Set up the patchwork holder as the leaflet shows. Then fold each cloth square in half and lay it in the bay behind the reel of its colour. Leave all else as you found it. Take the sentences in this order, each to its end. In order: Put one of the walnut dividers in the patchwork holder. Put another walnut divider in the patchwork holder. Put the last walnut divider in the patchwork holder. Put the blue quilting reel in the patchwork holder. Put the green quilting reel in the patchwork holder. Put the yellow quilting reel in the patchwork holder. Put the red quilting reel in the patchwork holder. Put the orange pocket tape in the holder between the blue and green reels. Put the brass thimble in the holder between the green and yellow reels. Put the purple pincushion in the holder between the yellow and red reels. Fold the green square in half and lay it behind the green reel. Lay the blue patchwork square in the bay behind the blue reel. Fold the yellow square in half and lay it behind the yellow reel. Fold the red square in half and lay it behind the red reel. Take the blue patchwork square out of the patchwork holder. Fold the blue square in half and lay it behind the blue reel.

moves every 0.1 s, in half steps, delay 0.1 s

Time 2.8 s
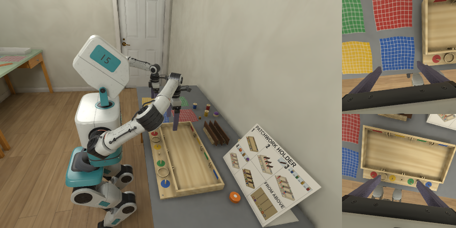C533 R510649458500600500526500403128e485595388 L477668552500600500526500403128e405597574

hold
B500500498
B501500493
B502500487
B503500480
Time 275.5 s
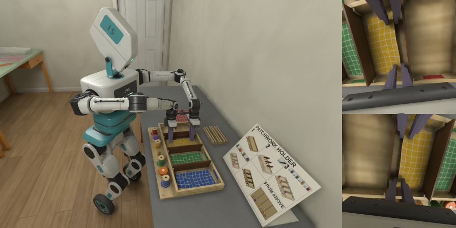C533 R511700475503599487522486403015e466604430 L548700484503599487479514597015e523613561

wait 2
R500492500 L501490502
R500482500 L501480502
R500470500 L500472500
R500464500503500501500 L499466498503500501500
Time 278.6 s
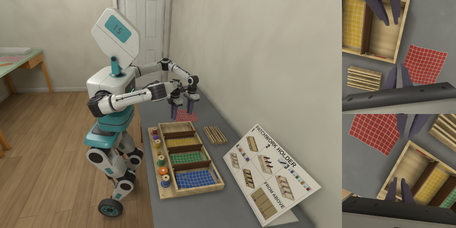C533 R515679518502600497559496419015e488595448 L545679540502600497442504581015e495603593

B500500577
B500500575
B500500571
B500500566
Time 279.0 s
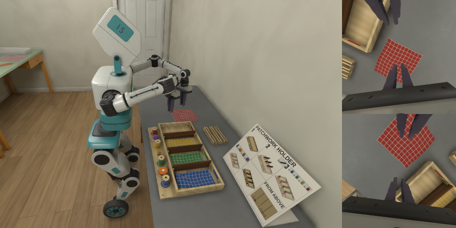C533 R509679542503600497576496435015e499595469 L533679571503600497424504565015e472603612

L500500500 B500500559
B500500552
B500500543
B500500533
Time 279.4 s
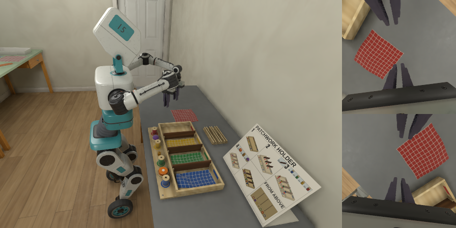C533 R500679561503600498587496451015e504595489 L518679594503600498413504550015e447603623

L502500499 B500500523
B500500513
R501500497 L501500497
L501500497
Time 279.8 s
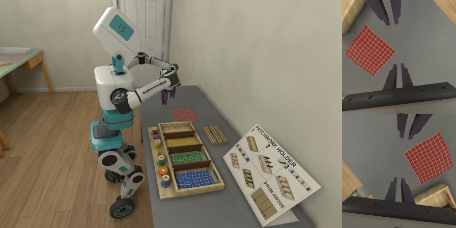C533 R497679565503600498589496455015e505595494 L514679599503600498411504546015e441603625

hold
hold
hold
R511502495500496500500 L505502498500496500500
R525504491500490500504 L512506497500490500504
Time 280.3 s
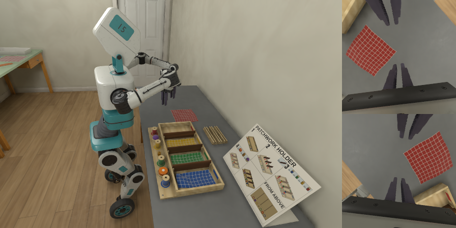C533 R497679565503600498589496455015e505595493 L514679598503600498411503546015e442603624

R537508485501486502500 L519510494500486500500
R545512484501482502507 L523512492501482502507
R551512482500478500500 L525512491501478502500
R555512482500476500503 L526512490500476500503
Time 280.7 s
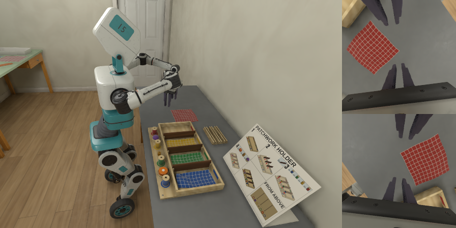C533 R506681561502600499594497466022e509598488 L519681597502600499406503534022e447605620

R560512482501476502500 L528512490500476500500
R559514480501476502503 L527512488501476502504
R558514483500476500500e510510483 L527514486501476502500
R558512483500476500504 L527514486500476500503
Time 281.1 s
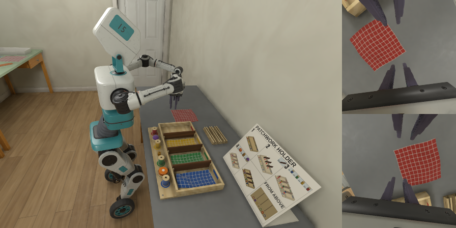C533 R517683557501600500598499482028e512602484 L524683595502600499402502518029e451606616

R557512485500476500500 L527512486500476500500
R557514485500478500503 L528512485500476500503
R559514485500476500500 L528514485500478500500
R559512485500476500503 L526514484501478502503
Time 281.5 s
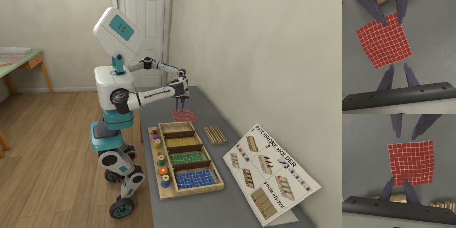C533 R530686554501600500600499500035e514605481 L530686591501600499400501500035e457609610

R556514488500478500500 L526514484501476502500
R552516490500478500500 L526516484500478500500e525506463
R542526492500482500500 L520526487500482500500e517514470
R528538494500488500500 L514536492502488499500e513520479
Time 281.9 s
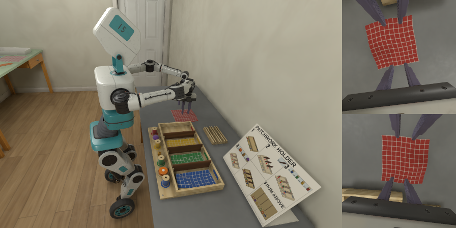C533 R542689551500600500598500517038e515610482 L535690588500600499402500483038e463612602

R514544498 L507544497
R504544500 L502544499
R501538502e498516505 L500540500
R500532500e498508505 L500530500
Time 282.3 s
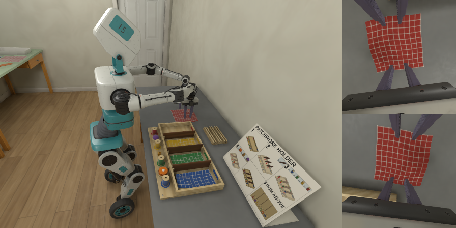C533 R546698550500600500597500523038e515616483 L537698586500600500403500477038e465617599

R500522500 L500522500
R498516501 L500516500
R500512500 L500514500
R500510500 L500510500
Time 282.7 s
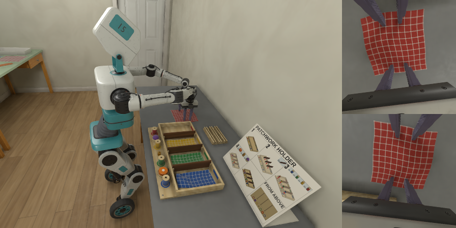C533 R546704550500600500597500522038e514619484 L537704587500600500403500477038e465620598

hold
hold
R500506500500498500497 L500506500498500501497
hold
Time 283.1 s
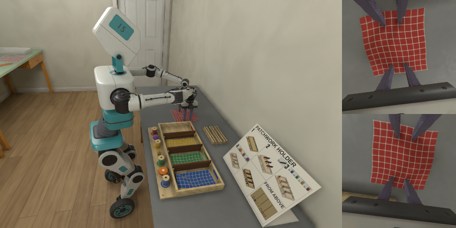C533 R546704550500600500597500523038e514619484 L537704587500600500403500478038e465620598

hold
hold
hold
hold
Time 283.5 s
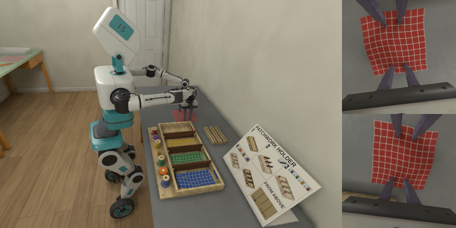C533 R546704550500600500597500523036e514619484 L537704587500600500403500477035e465620598

R502504499500500500496 L500506500500500500496
hold
hold
hold
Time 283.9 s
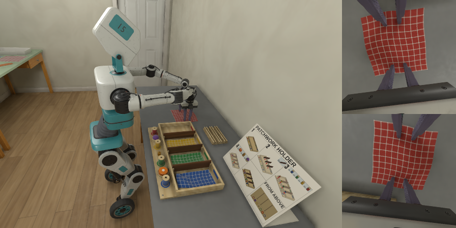C533 R546704550500600500597500523032e514619484 L537704587500600500403500477032e465620598

R502504499500500500497 L500504500500500500496
R502504499500500500497
hold
hold
R500504500500500500496 L500504500498500501497
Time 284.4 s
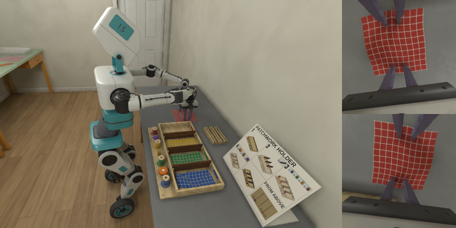C533 R546704550500600500597500523029e514619484 L537704587500600500403500477028e465620598

hold
hold
hold
R502504499500500500496 L500504500500500500496
hold
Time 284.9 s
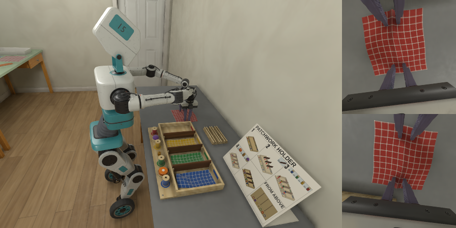C533 R546704550500600500597500523026e514619484 L537704587500600500403500477026e465620598

hold
hold
R500504500500500500497 L500504500501500502497
hold
L500504500500500500500
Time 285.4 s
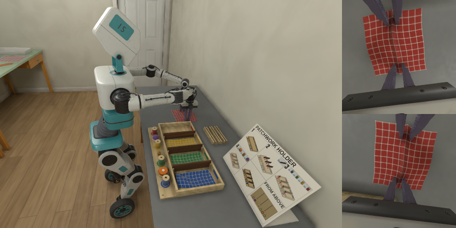C533 R546704550500600500597500523020e514619484 L537704587500600500403500477019e465620598

hold
R500504500500500500496 L500504500498500501496
hold
R502504499 L497504499500500500500
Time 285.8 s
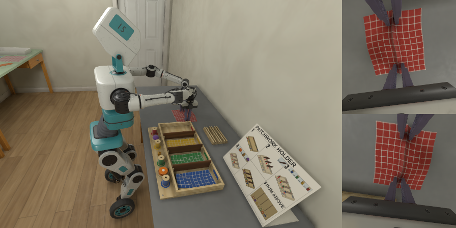C533 R546704550500600500597500523016e514619484 L538704587500600500403500477016e465621598

hold
R502504499500500500497 L500504500500500500497
hold
L500504500
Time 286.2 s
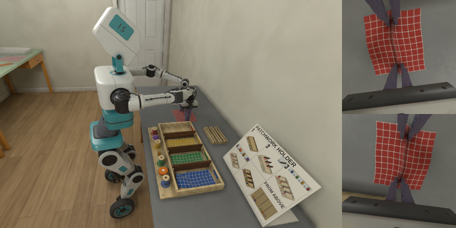C533 R546704550500600500597500523013e514619484 L537704587500600500403501477013e465620598

hold
R500504500500500500495 L500504500498500501495
hold
L500504500500500500503
hold
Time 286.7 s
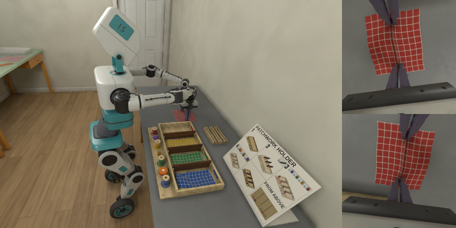C533 R546704550500600500597500523007e514619484 L537704587500600500403500477006e465620598

R502504499500500500495 L500504500501500502495
hold
hold
hold
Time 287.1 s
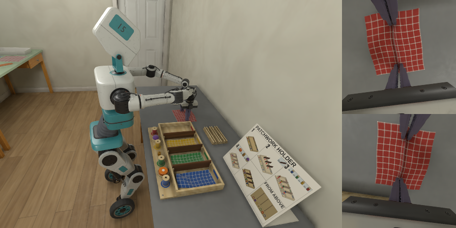C533 R546704550500600500597500523002e514619484 L537704587500600500403500477002e465621597

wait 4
R502502499
hold
hold
R502492499 L500492500
R502478499 L498478501
R500462500 L498462501
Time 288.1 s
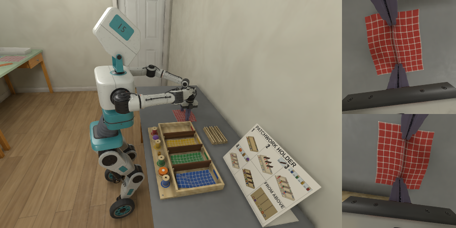C533 R546703550500600500597500523002e514619484 L537703586500600500403500477002e465620597

R500452500 L500454500
R500448500 L500446500
R500444500498500501500 L500442500
R498442501 L500442500
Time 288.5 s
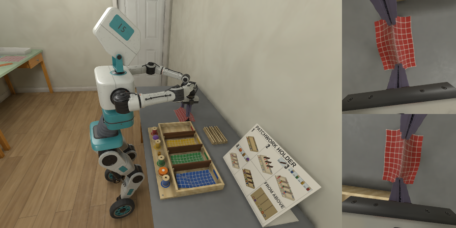C533 R546693550500600500597500523002e515614482 L537693586500600500403500477002e464615599

R498442501e496466500 L500442500e495468498
R500442500e494466496 L500442500e497468497
R497444499e496470500 L500444500e496472495
R494450496500504500500 L499450498500504500500e497474497
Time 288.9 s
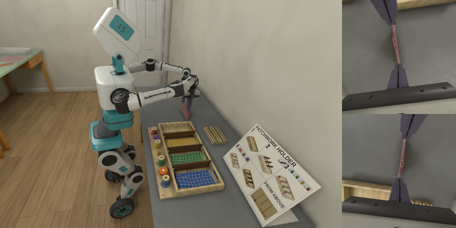C533 R546678550500600500597500523002e514605482 L537678587500600500403500477002e463607599

R487460495500510500500 L498460496500510500500e497478497
R478472490500516500500 L498472495500516500500
R469482485499522503500 L496482491500522500500
R465486485501524502500 L497486488500524500500
